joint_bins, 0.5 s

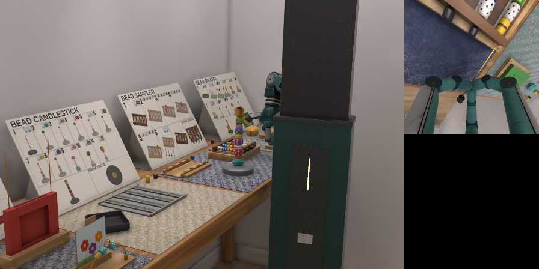R joints -50 -4 105 20 -111 63, 264 210 61, 32 -3 -95, 94 -14 32, 0, tips 0 -9 136, 7 4 137, -8 4 137. Torso joints 799. Base. Camera -1734 -240 560, 91 34 -23, 36 -93 1

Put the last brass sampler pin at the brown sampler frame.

130 130 109 126 144 120 0 128 128 128 128 128 128 128 128 128 128 128 128 128
